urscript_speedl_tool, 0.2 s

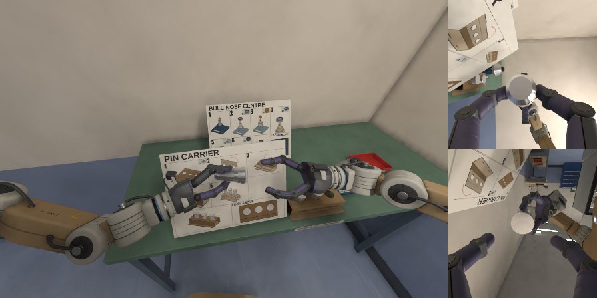R 116 330 271, -100 0 5, -5 0 -100, 74, tips 0 -45 146, 0 46 146. L 7 333 273, 85 0 53, 0 -100 0, 28, tips 0 22 145, 0 -22 146. Base. Head 3 41. Camera 611, 0 66 75, 100 0 0

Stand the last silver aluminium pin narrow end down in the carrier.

speedl(in_tool([0.000, 0.000, 0.000, 0.00, 0.00, 0.00]), a=5) # right
rq_move(103) # right
set_thumb([0.000, 0.000, 0.000]) # right
set_index([0.000, 0.000, 0.000]) # right
speedl(in_tool([-0.017, 0.001, 0.023, 0.00, 0.00, 0.00]), a=5) # left
rq_move(228) # left
set_thumb([0.000, 0.000, 0.000]) # left
set_index([0.000, 0.000, 0.000]) # left
set_base([0.000, 0.000, 0.00])
set_head([0.00, 0.00])
